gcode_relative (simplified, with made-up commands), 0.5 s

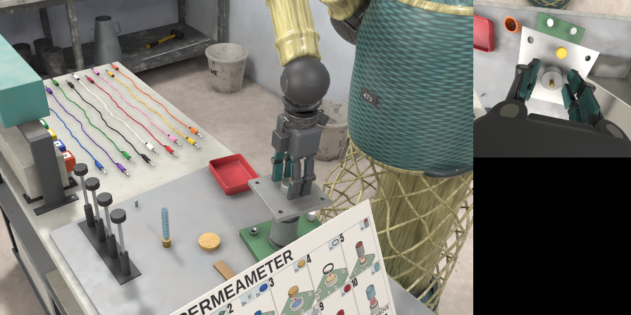R 545 158 213, 0 0 -100, 6 100 0, 52. Base. Camera 1047 772 840, -41 -69 -59, -87 49 4

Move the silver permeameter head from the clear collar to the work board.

G91 G1 X0.0 Y0.1 Z-2.5 A0.0 B0.0 C0.0 S28.6
